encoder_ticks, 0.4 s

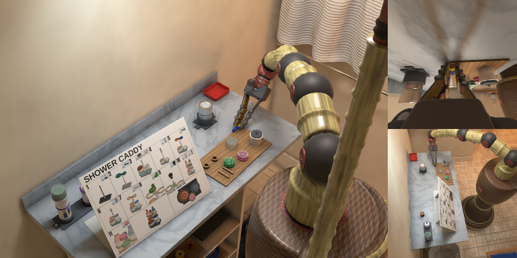R joints 61 81 18 28 27 87 32, 461 -510 31, 15 66 -74, -98 22 0, 13. Torso joints 412. Base. Camera -72 898 1370, 35 -65 -68, -88 -48 1
2738,2967,2251,2371,2354,3043,2414,13,412,0,0,2048

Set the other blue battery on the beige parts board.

2738,2966,2252,2372,2353,3041,2414,24,412,0,0,2048
